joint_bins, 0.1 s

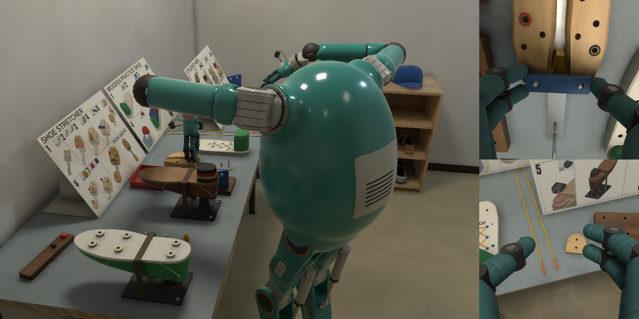R joints 44 83 -37 119 69 -42 114, 522 -262 220, 67 38 -64, 49 -87 0, 47, tips 0 -33 145, 12 32 147, -12 32 146. L joints 88 47 -92 91 -87 68 12, 470 137 51, -3 -2 -100, 66 -75 -1, 61, tips 0 39 146, 12 -38 146, -12 -39 146. Torso joints 487. Base. Camera -790 937 834, 68 -55 -48, -63 -78 0

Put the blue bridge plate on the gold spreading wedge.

128 128 128 128 128 128 128 96 128 128 128 128 128 128 128 128 128 127 128 128 127 128 127 128 92 128 128 128 128 128 128 128 128 128 128 128 128 128
